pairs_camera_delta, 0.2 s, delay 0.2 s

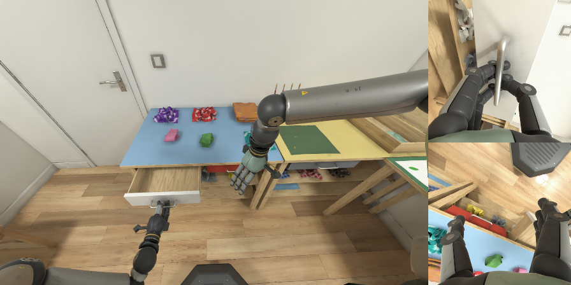R 144 136 567, 0 73 69, -79 42 -44, 126, tips 0 -75 145, 23 74 147, 0 74 147, -23 74 147. L -252 306 713, -2 -50 87, -2 -87 -50, 0, tips 0 -1 142, 23 8 140, 0 -11 148, -23 8 141. Base. Camera 1413, 0 -73 -69

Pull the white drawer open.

R: position x=+0 y=+0 z=+0 thumb thumb_x=+0 thumb_y=+0 thumb_z=+0 index index_x=+0 index_y=+0 index_z=+1 middle middle_x=+0 middle_y=+0 middle_z=+0 ring ring_x=+0 ring_y=+0 ring_z=+0 | L: position x=+0 y=+7 z=-8 rotation rx=+0.1 ry=+0.1 rz=-0.1 grip=+1 thumb thumb_x=+0 thumb_y=-22 thumb_z=-16 index index_x=+0 index_y=+2 index_z=-1 middle middle_x=+0 middle_y=+24 middle_z=-10 ring ring_x=+0 ring_y=+6 ring_z=-3 | base forward=+0 left=+0 turn_left=+0.0
